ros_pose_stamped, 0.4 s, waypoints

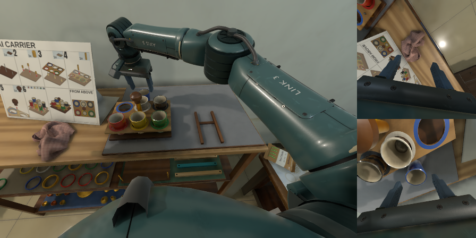R 608 10 907, 19 -9 -98, 44 90 1, 70. L 444 367 1036, 12 -6 -99, -48 87 -11, 70. Base. Head -14 46. Camera 107 -20 1211, 67 -17 -72, -25 -97 0
right_pose: {position: {x: 0.6082, y: 0.0097, z: 0.9070}, orientation: {x: 0.224, y: 0.969, z: -0.021, w: 0.105}}
right_gripper: {position: 0.0702}
left_pose: {position: {x: 0.4437, y: 0.3669, z: 1.0363}, orientation: {x: -0.250, y: 0.966, z: -0.044, w: 0.049}}
left_gripper: {position: 0.0703}
base: {forward: 0.0000, left: 0.0000, turn_left: 0.000}
head: {pan: -0.249, tilt: 0.801}

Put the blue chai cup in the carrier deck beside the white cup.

right_pose: {position: {x: 0.6109, y: 0.0073, z: 0.8783}, orientation: {x: 0.220, y: 0.970, z: -0.021, w: 0.105}}
right_gripper: {position: 0.0302}
left_pose: {position: {x: 0.4439, y: 0.3669, z: 1.0360}, orientation: {x: -0.250, y: 0.966, z: -0.044, w: 0.049}}
head: {pan: -0.247, tilt: 0.801}
